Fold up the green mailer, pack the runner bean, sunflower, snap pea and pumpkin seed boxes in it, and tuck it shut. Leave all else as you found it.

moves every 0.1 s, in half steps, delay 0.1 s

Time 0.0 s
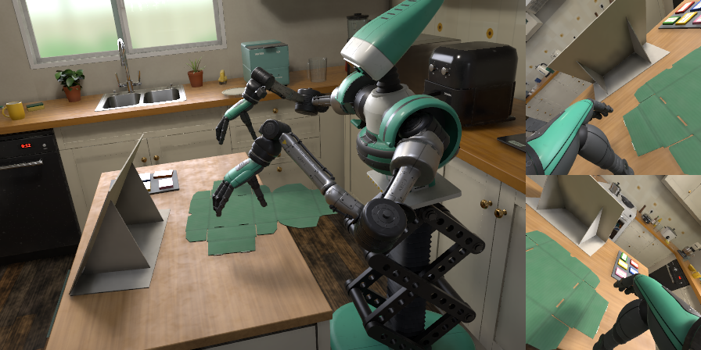C524 R469627618501600501401501487096t515488623i521606624m504606625r487607622l472604602e536615684 L476638512500600500599500513096t515512623i521394624m504394625r487393622l472396602e553630462

hold
R501492501e501490501 L501492501
R503474500e506468503 L503474500e500494514
R503456500500500503500e509448503 L503456500e504484523
R503448500e510442501 L503450500e505474524
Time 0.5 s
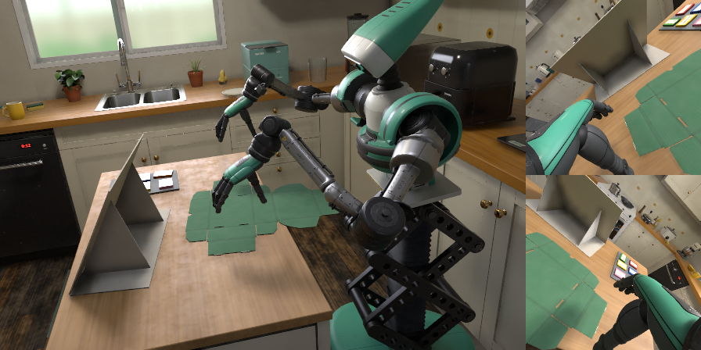C524 R469621618500600501401500487096t515488623i521606624m504606625r487607622l472604602e537609685 L476632512500600500599500513096t515512623i521394624m504394625r487393622l472396602e553628465

R503452500500500500500e508444500 L503454500e504472523
R499462499e507450498 L499462501e505474521
R496476499e510458501 L497476500e509482520
R497494500e507478501 L497494500e506498517
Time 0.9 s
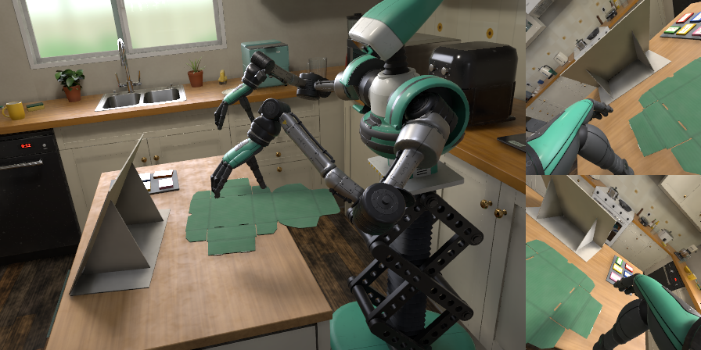C524 R469613618500600501401500487096t515488623i521606624m504606625r487607622l472604602e538598684 L476624512500600500599500513096t515512623i521394624m504394625r487393622l472396602e554622469

Le500508508
hold
hold
R500496500500500500500
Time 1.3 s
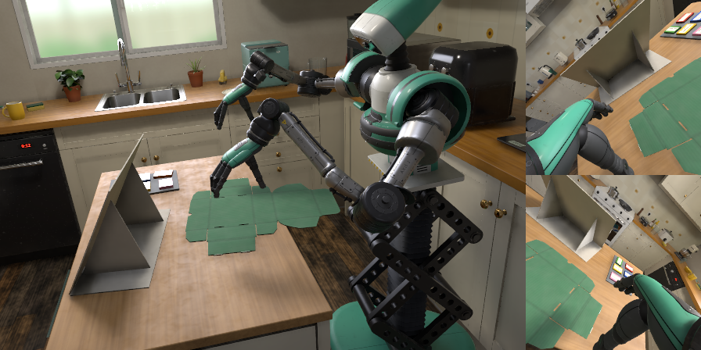C524 R469613618500600501401500487096t515488623i521606624m504606625r487607622l472604602e539598685 L476624512500600500599500513096t515512623i521394624m504394625r487393622l472396602e554624470

Lt501500500i500499500
Lt520488503i501493497m500496500r500499500
Lt550458495i502483492m500486497r499491497l499498499
Lt559428477i504468479m500466488r498484494l495492495
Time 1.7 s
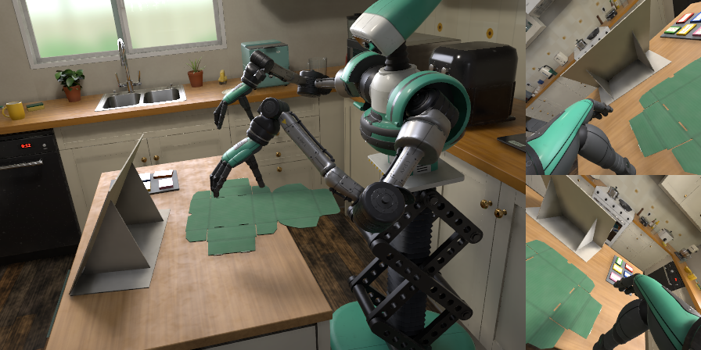C524 R469613618500600501401501487096t515488623i521606624m504606625r487607622l472604602e539598685 L476624512500600500599500513096t536500625i522389622m504389625r487391621l472395602e554623470

Lt536410458i505470478m500466485r496470483l491486489
Lt496420455m500471482l490485486
Lt478450471r497484488l493490490
Lt480478488i501494494m500491491r499493493l497495494
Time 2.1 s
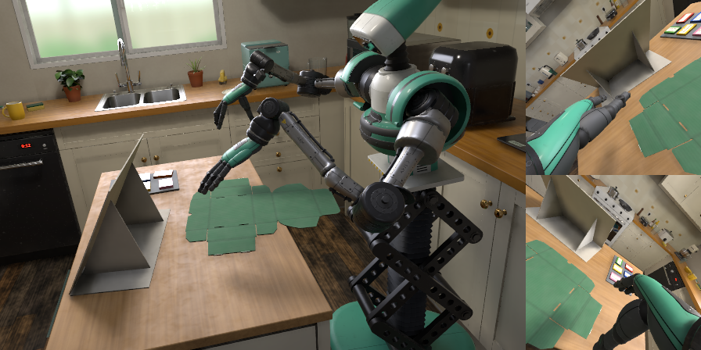C524 R469613618500600501401501487096t515488623i521606624m504606625r487607622l472604602e539598684 L476624512500600500599500513031t566403578i526363604m504351606r483362605l462381591e554623470

Lt490493497r499495494l498497496
Lt504505503m500510509r501506505l502503503
Lt502506505m500512511r503512510l504508508
Lt503505503m500513511
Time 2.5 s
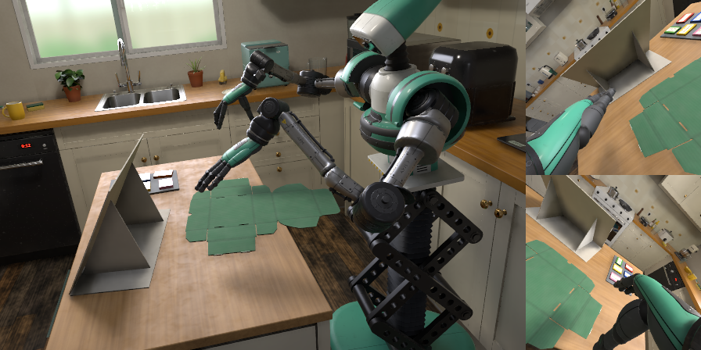C524 R469613618500600501401501487096t515488623i521606624m504606625r487607622l472604602e539598684 L476624512500600500599500513029t560400577i527358599m504353608r483361604l462382592e554623470

Lt504502499m499514509r501513509l500511508
Lt504500499m499514509r498514508l494512507
Lt503502501m497514508r494514508l494512507
Lt501507505m499515507r495515507l495513506
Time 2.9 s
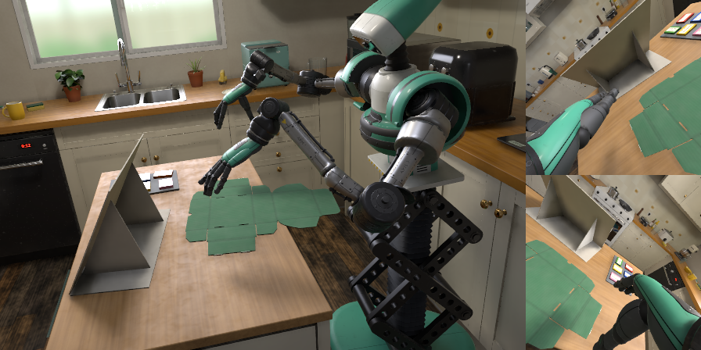C524 R469613618500600501401501487096t515488623i521606624m504606625r487607622l472604602e539598684 L476624512500600500599500513022t565403578i527358599m503372622r483381617l461401605e554623470

Lt500507505m501515506r498515505l496514505
Lt499508505m502515505r501515505l497514504
Lt498509505m502515504r502515504l500513503
Lt497509504m501516503r502515503l503513503
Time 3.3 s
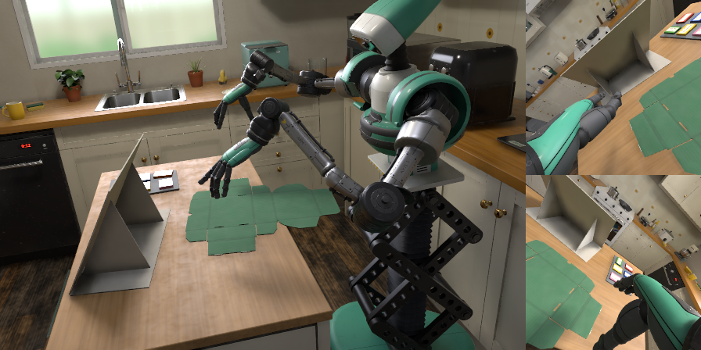C524 R469613618500600501401501487096t515488623i521606624m504606625r487607622l472604602e539598684 L476624512500600500599500513022t563412585i527358599m504391628r481399624l457417610e554623470

Lt496507501m501516502r502515502l504512502
Lt494502498m500516501r502515501l504512501
Rt501500500i500501500 Lt492499496m500516500r502515500l504512500
Rt520512503i501507497m500504500r500501500 Lt490497495m500515499r502515499l504512499
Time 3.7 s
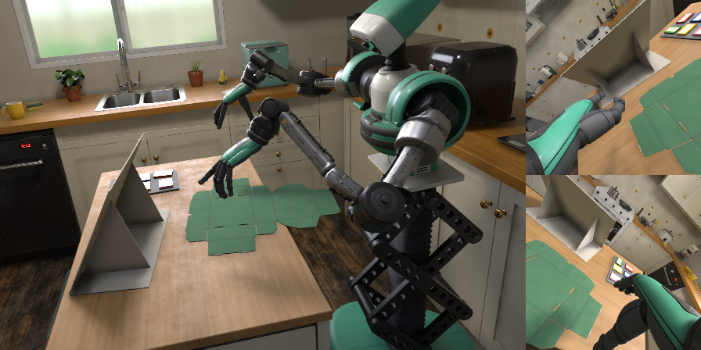C524 R469613618500600501401501487096t515488623i521606624m504606625r487607622l472604602e539598684 L476624512500600500599500513019t558417585i527358599m504409630r484416626l462430612e554623470

Rt550542495i502517492m500514497r499509497l499502499 Lt492498495m500515498r502515498l504512499
Rt559572477i504532479m500534488r498516493l495508495 Lm500515497r502514497l504512498
Rt536590458i505530478m500534485r496530483l491514489 Lm500515496r502514496l505511497
Rt496580455m501529482l490515486 Lt498500501m500514496r502514495l505510497
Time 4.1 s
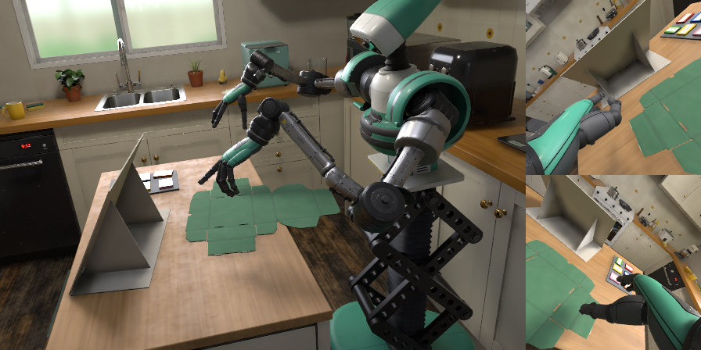C524 R469613618500600501401501487066t579553604i525632609m504637616r485624615l468611598e539598684 L476624512500600500599500513005t548415580i527358599m504430627r486437623l466447610e554623470

Rt479550470r497520484l493510490 Lm501514495r502513495l503510496
Rt480522488i501506494m500509492r498510490l497505494 Lt499501501m501513494r502513494l503509495
Rt490507497m500505495l498503496 Lt499501501m500513493r502512493l502509495
Rt503495504m500492507r501492507l502497503 Lm500512493r501512493l502509494
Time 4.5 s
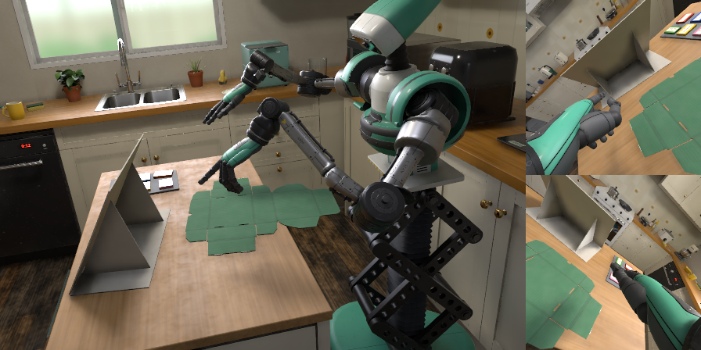C524 R469613618500600501401500487029t558603575i527640601m504653603r482644598l461620589e539598684 L476624512500600500599500513000t547415581i527358599m505447620r489453616l472458604e554623470

Rt502494505m499488512r503489511l505492508 Lt501500500m500512492r501511492l504509494
Rt504495502m499488511r503488511l504493507 Lt501499499m500511491r502511491l505508493
Rt504498497m499487510r502487509l500489508 Lt501499498m500510491r502510491l504506494
Rt503498495m499486509r499487509l494488508 Lt501499498m500510490r501509490l502504495
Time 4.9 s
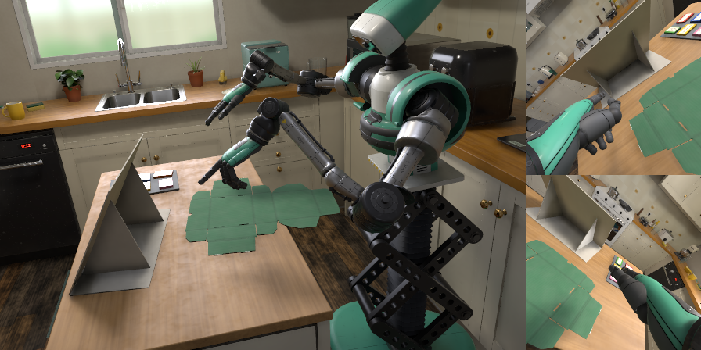C524 R469613618500600501401501487028t561598578i527642599m504639616r485631611l465611598e539598684 L476624512500600500599500513000t548415581i527358599m505461610r491467605l477468597e554623470

Rt502495498m497486509r494486508l494488507 Lt502499498m501509490r501509490l501503496
Rt501492502m498485507r495485507l495487506 Lt502499498m501508489r501508490l500503496
Rt500491502m501485507r497485506l496487505 Lt501501499m500507490r501505491l500502496
Rt496493501m503485506r500485505l497486504 Lt493503505m500504491l499502496
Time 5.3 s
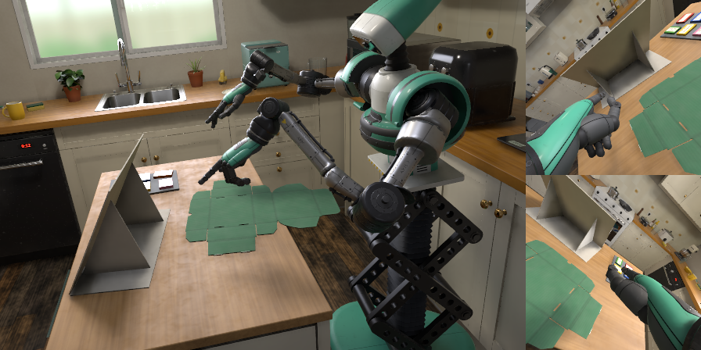C524 R469613618500600501401501487025t563591577i527642599m502620626r480612621l458594607e539598684 L476624512500600500599500513000t549414579i527358599m506472597r492477593l478472591e554623470

Rt491496500m502484505r502485504l499487503 Lt495502504m500502493r500501495l498502496
Rt489498500m501484504r502485503l502487503 Lm500500495r500500495l498502496
Rt491499501m500484503r502485502l503488502 Lt497501502m500500495l498502496
Rt495499501m500484502r502485501l504488501 Lm500500495r500500496l498501496
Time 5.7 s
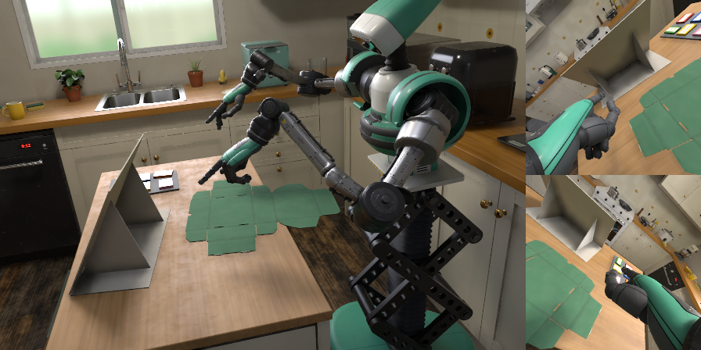C524 R469613618500600501401501487020t552586578i527642599m504601632r482593625l459578610e539598684 L476624512500600500599500513000t544416583i527358599m505473589r492477586l477475586e554623470

Rt497499502m500484501r502485500l504488500 Lt497501502m500499495r500500496l498501496 B500501500
Rm500484500r502485499l504488500 Lt497500502m500499496r500499496l498500497 B500506501
Rm500484499r502485498l504488499 Lt497500501m500499496r500499496l498500496 B499515503
Rt499500501m500484498r502486498l505489498 Lt497500501m500499496r500499496l499500496 B499526504
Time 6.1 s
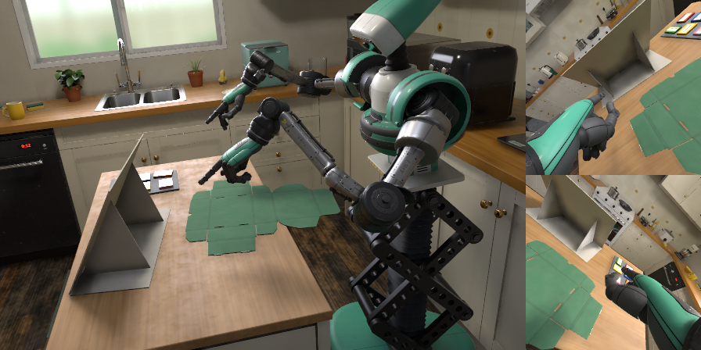C524 R469613616501600500401501487011t549585580i527642599m504581633r485574624l462563610e539598681 L476624510500600499599500513000t540417586i527358599m505473583r492477581l476475580e555623467

Rt498499501m501485497r502486497l505490497 Lm500499496r500499496l499500496 B498535506
Rm501485496r502486496l503490497 L502502489m500498496r500499496l499500496 B498543507
Rt499499501m501485495r502487495l503490496 Lm500498496r500499496l499500496 B497550508
Rt499500501m500486494r502487494l503491495 Lm500498496r500499496l499499496 B497554509
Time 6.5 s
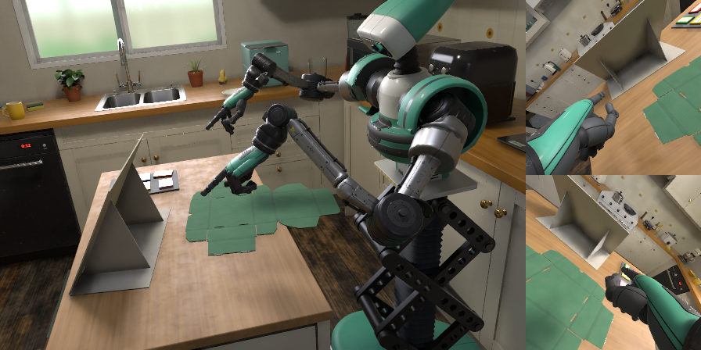C524 R472613595500600500401501485002t547585581i527642599m505561628r487557620l468550607e540598663 L481624489500600500599500515000t538417586i527358599m506471578r492475576l475475575e560623449

Rm500486494r502488494l502491495 Lm500498496r500499496l499499496 B497556509
Rm500487493r502488493l502491495 Lm500498496r499498496l499499496 B497557509
Rm500487492r501489492l502492494 Lm500498496r499498496l499499496 B497556509
Rt501500500m500488491r501489492l504492494 Lm500498497r499498497l499499496 B497553509
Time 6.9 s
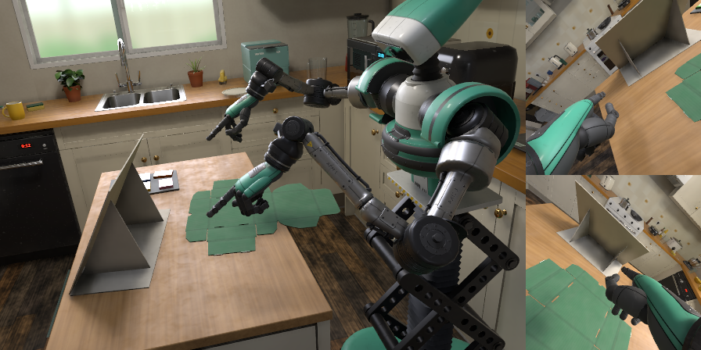C524 R476613566500600501402501482000t546585581i527642599m505544620r490542612l473540600e542598637 L488624461500600500598500518000t538417586i527358599m506468572r491473571l474474569e568623424

Rt501500499m500489491r501490491l504492493 Lm500497497r500498496l500499496 B497548508
Rt502501498m499489490r501491491l503492492 Lm500497497r500498497l500498497 B497541507
Rt502501498m501490490r501491490l503492492 Lm500497497r500498497l500498497 B498533506
Rt502501498m500493491r501492490l502494493 Lm500497497r500498497l500498497 B499524504
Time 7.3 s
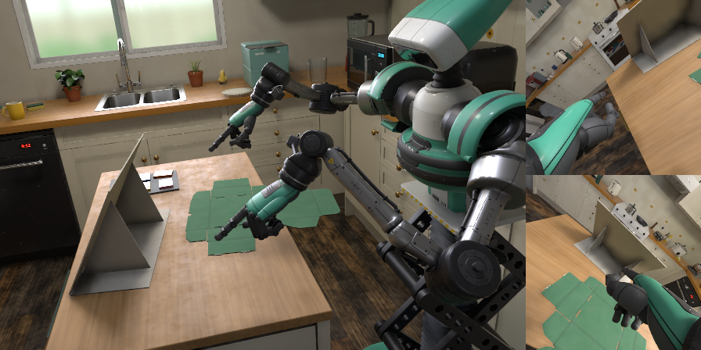C524 R480613545500600501402500480000t548586580i527642599m505530608r491530600l477530591e544598618 L494624440500600500598500520000t538417586i527358599m505464568r491471567l474472565e575623405

R497502506499500499500t501499499m501496493r501493489l501496494 Lm500497497r500497497l500498497 B500514502
Rt494497505m500498495r501495491l500498495 Lm500497497r500497497l500498497
Rt495498504m500499495r501498493l499498495 Lm500497497r500497497l500498497
Rt497499503m500499495r500499495l498499496 Lr499497497l500498497
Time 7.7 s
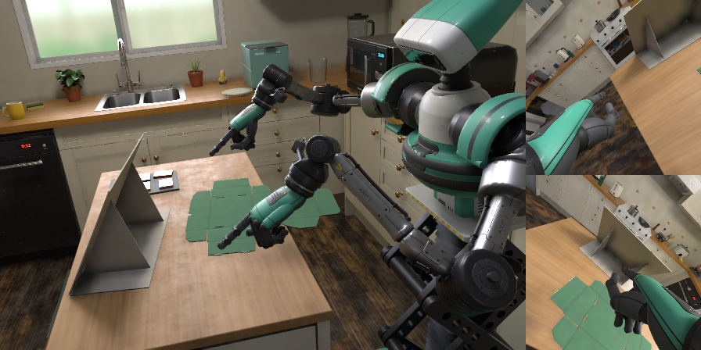C524 R480613542501600501402501480000t545584583i527642599m505526600r492523588l477526584e544598614 L495624437500600500598500520000t538417586i527358599m505460565r491467563l474470561e576623402

R501498501t497499502m500500495r500500495l498499496 Lm500499499r499497497l500498497
Rt497499502m500500495r500500495l498499496 Lr499497497l500498497
Rm500500496r500501496l499500496 Lr500497497l500497497
Rt497500501m500500495r500501496l499500496
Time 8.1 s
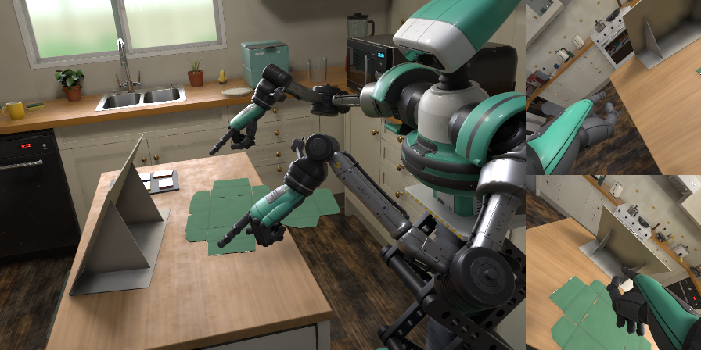C524 R480613542501600501402501480000t542583585i527642599m505526593r492523582l476525578e544598614 L495624437500600500598500520000t538417586i527358599m505459564r490463559l474467557e576623402

Rt497500501m500500495r500501496l499500496 Lr500499499l500497498
Rt497500501r500501496l499500496
Rm500501496r500501496l499501496
Rm500501496r500501496l499501496
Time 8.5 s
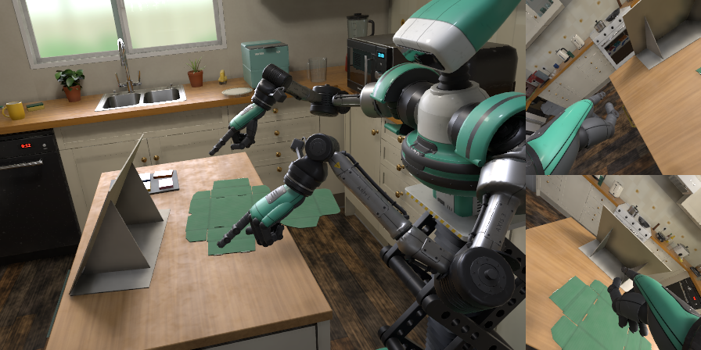C524 R480613542501600500402501480000t538583586i527642599m505526588r492524577l475525573e544598614 L495624437500600500598500520000t538417586i527358599m505459564r490462558l474464555e576623402

R501502496497500497500m500501496r500501496l499501496
R502504486491500495500m500501496r500502496l499501496
R505508474483502492500m500501496r500502496l500501496
R507512463474502487500m500501496r500502496l500501497
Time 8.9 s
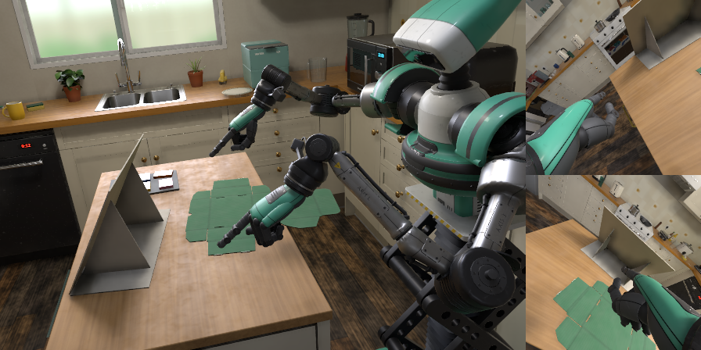C524 R481614539504600494402503480000t538583586i527642599m505528582r492526572l474526568e544599613 L495624437500600500598500520000t538417586i527358599m505459564r490462558l474464555e576623402

R510512454465504481500m500502496r500502496l500502497e500508497
R512510443460506476500m500502496r499502496l500502497e498508496
R515506434451508470500m500502496r499502497l500502497e498512496
R516500427444512464500m500502496r499502497l500502497e498520493
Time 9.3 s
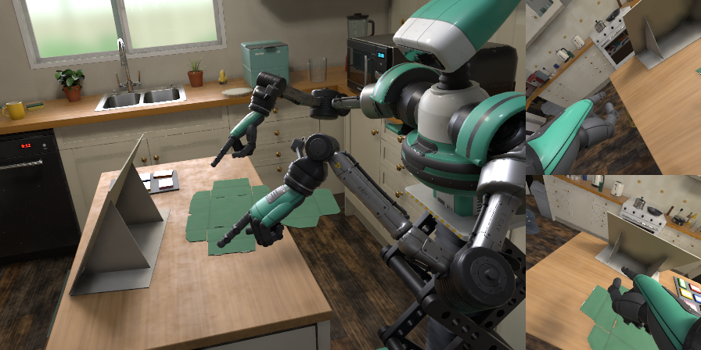C524 R484616526520591464403514482000t538583586i527642599m505530577r491529567l474529564e543601612 L495624437500600500598500520000t538417586i527358599m505459564r490462558l474464555e576623402

R516492425438516455500m500502496r500503497l500502497e498524490
R510480425432520447500m500502496r500503497l500502497e498524490
R505466428426524439500m500502496r500503497l500502497e498526490
R494454437423530430500m500502497r500503497l500502497e501530490
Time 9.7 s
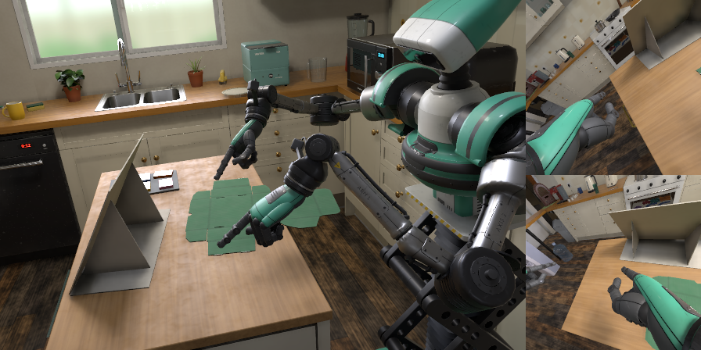C524 R486610508539550423411541482000t538583586i527642599m505532572r491533564l474531560e543607610 L495624437500600500598500520000t538417586i527358599m505459564r490462558l474464555e576624402

R476444450418534420500m500503497r500503497l500502497e504532487
R454442467417536411500m500503497r500503497l500503497e504534487
R430446489415540401500m500503497r499503497e505536486
R407462514412542392500m500503497l500503498e509540487
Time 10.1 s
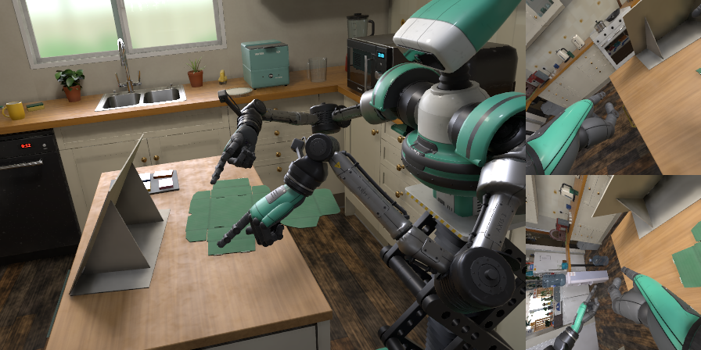C524 R479597499526482405437572469000t538583586i527642599m505536569r491536560l474534556e543612607 L495624437500600500598500520000t538417586i527358599m505459564r490462558l474464555e576623402

R385482540410544385500m500503497e512540487
R369518566408546378500m500503497e514542485
R364560586407546374500e517542485
R367606603404548371500e518542484
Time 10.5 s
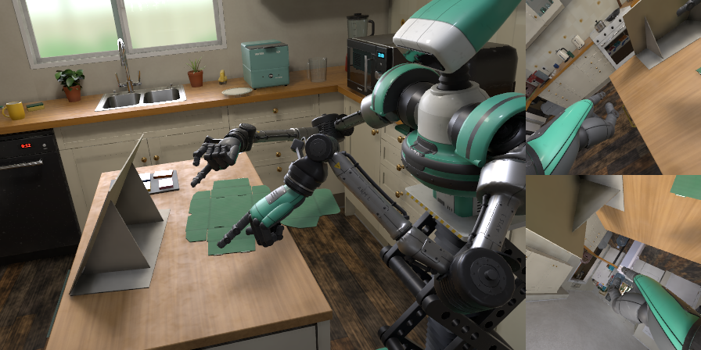C524 R446597514445434449492565424000t538583586i527642599m505540564r490538559l474536555e545622603 L495624437500600500598500520000t538417586i527358599m505459564r490462558l474464555e576624402

R380644613401554371500l501500500
R400638606406558384500
R419592583418558406500
R437546559430556426500e469492468
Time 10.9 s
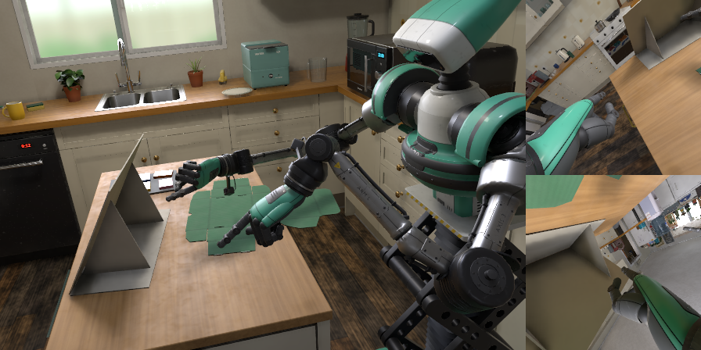C524 R423626539402490515484506401000t538583586i527642599m505540564r490538559l475536555e546628598 L495624437500600500598500520000t538417586i527358599m505459564r490462558l474464555e576624402

R455528542434554436500l501501500e465484467
R473526535437554441500e464482466
R488526527440554444500e465480467
R502524518446552446500e465476467
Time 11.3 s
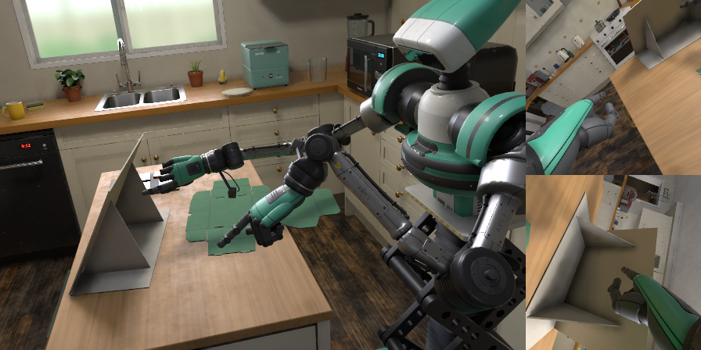C524 R417635549423547543443479421000t538583586i527642599m505540564r490538559l476537555e538625591 L495624437500600500598500520000t538417586i527358599m505459564r490462558l474464555e576623402

R513522515453550448500l501500500e468474470
R525530537461548445500e474474481
R533542573473538441500
R538546596478524444500
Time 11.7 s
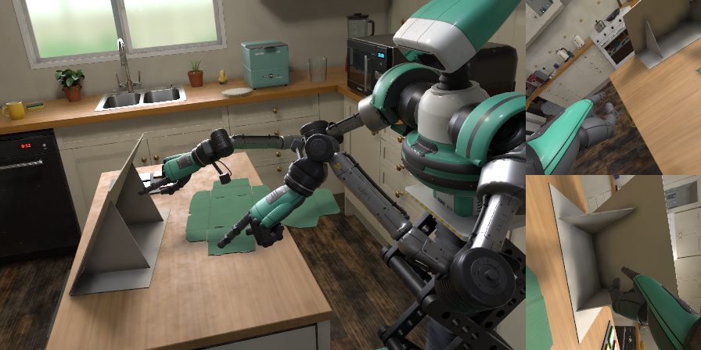C524 R423644558466583544413489452000t538583586i527642599m505540564r490538559l476537555e533620588 L495624437500600500598500520000t538417586i527358599m505459564r490462558l474464555e576623402

R541540596481512450500
R544530582480506457500
R543518562479500461500
R541510550479498467500
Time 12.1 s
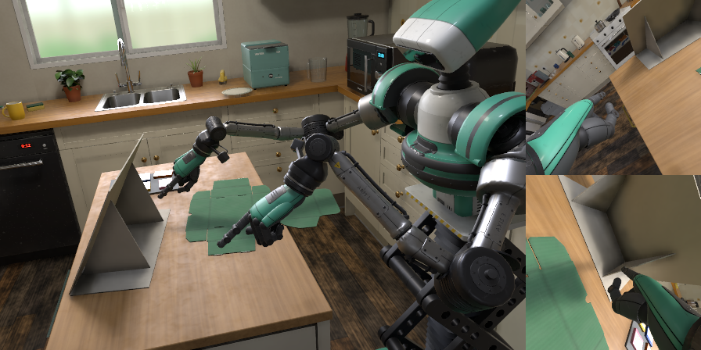C524 R434651575498595531411512457000t538583586i527642599m505540564r490538559l476537555e535617594 L495624437500600500598500520000t538417586i527358599m505459564r490462558l474464555e576623402

R537502540481496474500
R534498532481496479500
R529496525483496484500
R523496519485496486500
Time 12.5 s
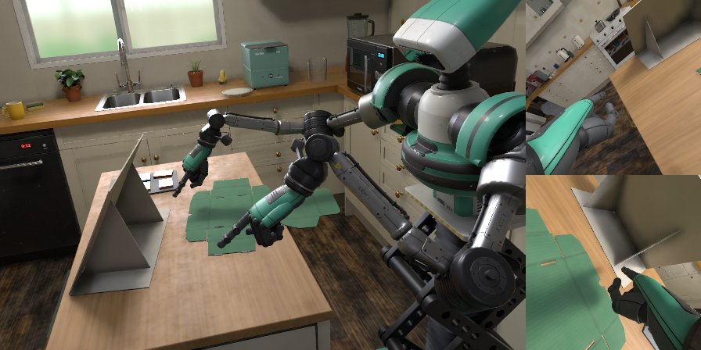C524 R442651581513598517415520452000t538583586i527642599m505540564r490538559l476537555e536615597 L495624437500600500598500520000t538417586i527358599m505459564r490462558l474464555e576623402

R517494514488496489500
R512494508491498495500
hold
R501500501499500499500
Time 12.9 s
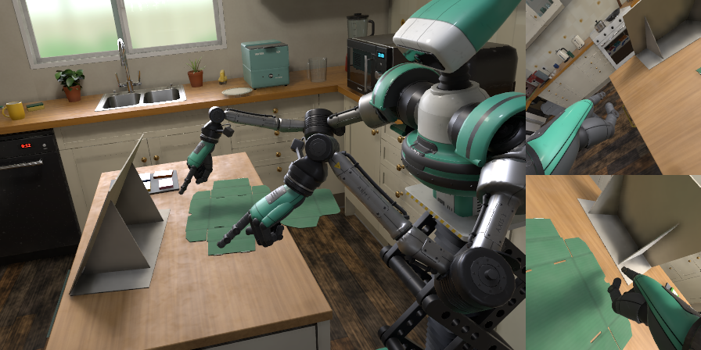C524 R445651583517598511416520449000t538583586i527642599m505540564r490538559l476537555e537614598 L495624437500600500598500520000t538417586i527358599m505459564r490462558l474464555e576623402

hold
hold
L501516534500516497500
L504532569497530494500
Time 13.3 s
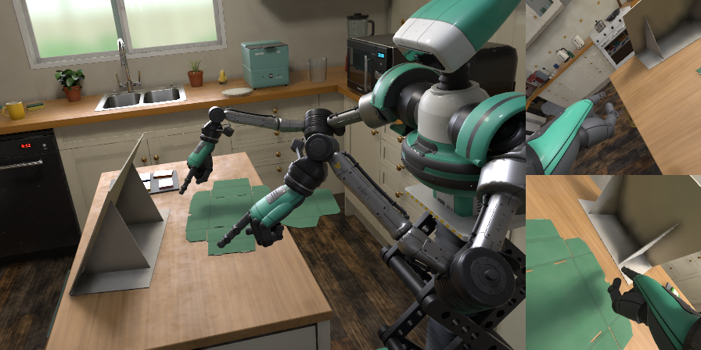C524 R445651583518598511417521449000t538583586i527642599m505540564r490538559l476537555e537614598 L495626440501600500599499516000t538417586i527358599m505459564r490462558l474464555e576624402

L504538586497536492500
L503536585498538493500
L504536583498538493500
R501498499 L504538583498536493500
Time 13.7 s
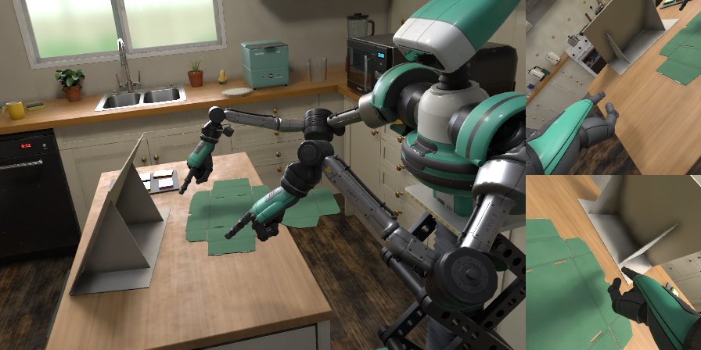C524 R445651583518598511417521449000t538583586i527642599m505540564r490538559l476537555e537614598 L496634458506600496599493488000t538417586i527358599m505459564r490462558l474464555e572627408

L504538583498536493500
L504536583498536493500
L503536582498536493500
L504536583498538493500
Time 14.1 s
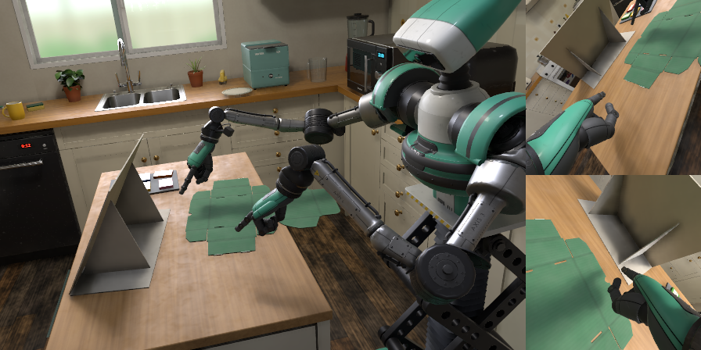C524 R445651583518598511417521449000t538583586i527642599m505540564r490538559l476537555e537614598 L497642476510599492592487462000t538417586i527358599m505459564r490462558l474464555e567629416

L504538583498538493500
L504538583500536494500
L504536583500536494500
L504538581498534493500
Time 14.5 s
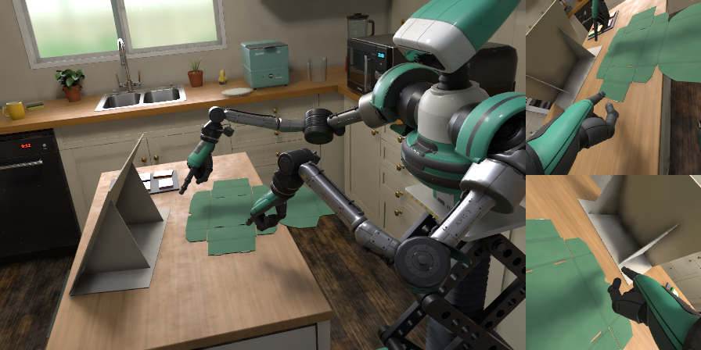C524 R445651583518598511417521449000t538583586i527642599m505540564r490538559l476537555e537614598 L498650494513598488577482439000t538417586i527358599m505459564r490462558l474464555e562630426

L503546564498528496500
L503552544500520497500
L502542524500512497500
L502524513
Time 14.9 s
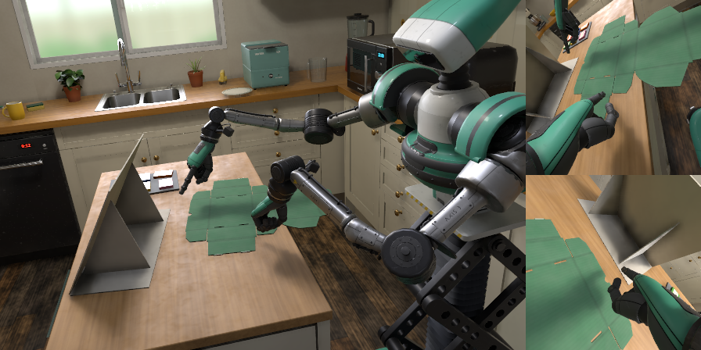C524 R445651583518598511417521449000t538583586i527642599m505540564r490538559l476537555e537614598 L499660504514598484565479427000t538417586i527358599m505459564r490462558l474464555e560631433

L502510507501502501500
L502504504
hold
hold
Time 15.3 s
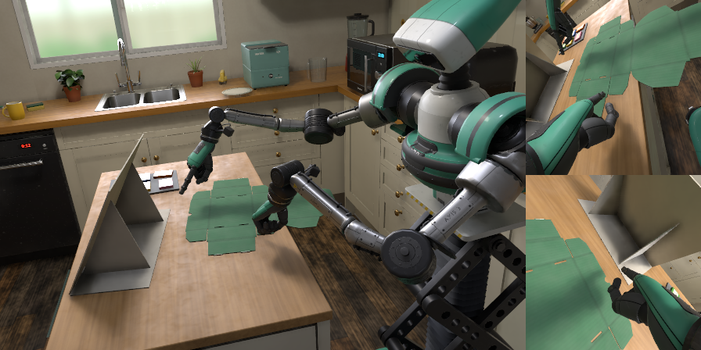C524 R445651583518598511417521449000t538583586i527642599m505540564r490538559l476537555e537614598 L499662505514598485565479427000t538417586i527358599m505459564r490462558l474464555e560632434

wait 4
L500498497
hold
hold
hold
R501528501 L503522497
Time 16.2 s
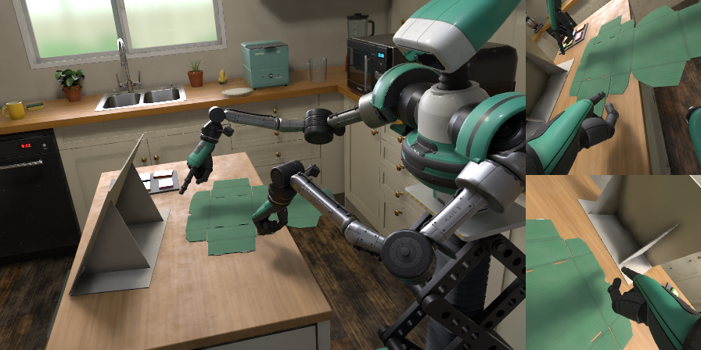C524 R445651583518598511417521449000t538583586i527642599m505540564r490538559l476537555e537614598 L499662505514598485565480427000t538417586i527358599m505459564r490462558l474464555e560632434

R501556501 L505542494
R500568500500498500500 L504542496
R499564499 L501528499
R501558499 L500522500
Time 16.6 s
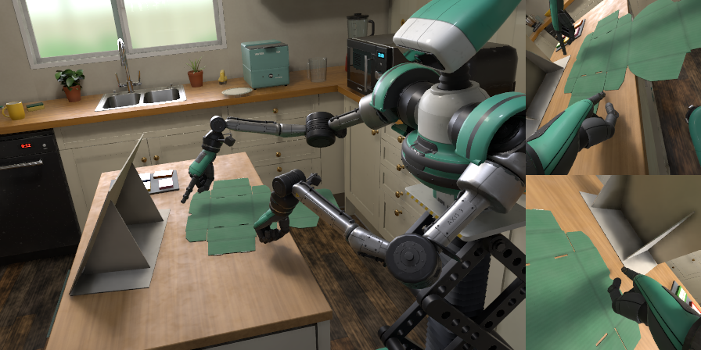C524 R445660583518598511417521448000t538583586i527642599m505540564r490538559l476537555e538617597 L500668504514598485565479427000t538417586i527358599m505459564r490462558l474464555e563634433

R501550499 L501518499
R500538500 L501516499
R499528501
R499520501
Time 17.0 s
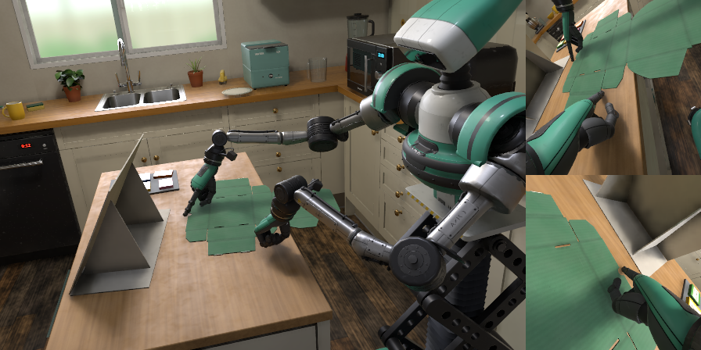C524 R446671583516598510417519448000t538583586i527644597m505540564r490538559l476537555e539621596 L500671504512598487565482426000t538417586i526355596m505459564r490462558l474464555e564635432

R499516501
hold
L499508499494502495500
R500512500
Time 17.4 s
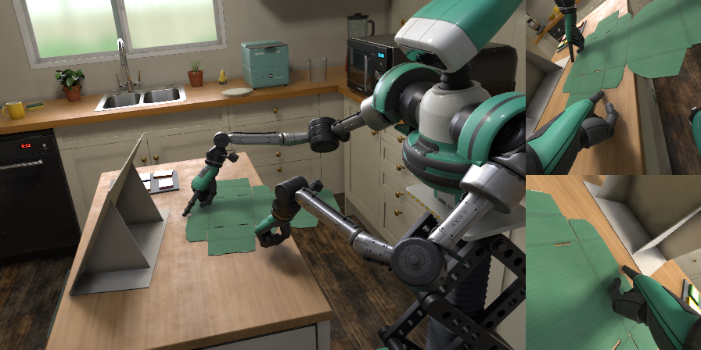C524 R445671583515598509417517448000t538583586i528645596m505540564r490538559l476537555e539621596 L500671504512598487565482426000t538417586i526355596m505459564r490462558l474464555e564636432

hold
R501510501 L499508501
R510502501 L497500506496498496500
R518496501 L493494507
